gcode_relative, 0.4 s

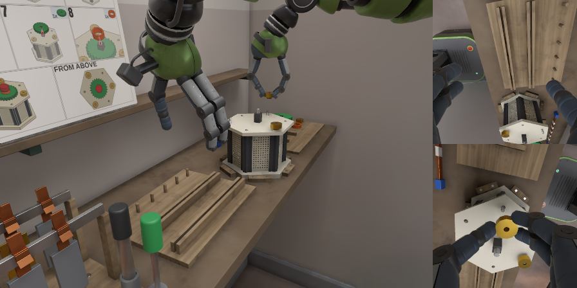R 525 18 186, -2 -1 -100, -94 -35 2, 17, tips 0 -17 145, 12 16 146, -12 18 147. L 471 404 203, -3 -21 -98, 99 -14 0, 99, tips 0 59 146, 12 -58 147, -12 -57 147. Base. Camera 175 740 351, 55 -75 -36, -81 -58 -3

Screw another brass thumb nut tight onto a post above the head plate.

T1 G91 G1 X2.5 Y-1.6 Z-1.0 A0.0 B0.0 C0.0 S2.2
T2 G91 G1 X2.3 Y-1.4 Z-0.5 A0.0 B0.0 C0.0 S99.7
M100 (base) 0.2 -0.1 0.0
